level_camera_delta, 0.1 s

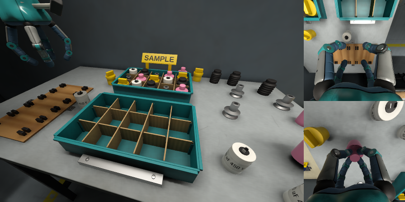R 356 203 128, 0 100 0, -53 0 85, 18, tips 0 -15 123, 17 0 123, 0 17 123, -15 0 123. L -272 87 308, 0 100 1, 53 1 -85, 56, tips 0 35 123, 35 0 123, 0 -35 123, -34 0 123. Base. Head 14 37. Camera 284, 0 60 80, 100 0 0

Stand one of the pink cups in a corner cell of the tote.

R479460500500500500485t500510495i486500493m500485492r513500493 L500500500500500500499t500499499i500500499m500500500r500500499 B500500500
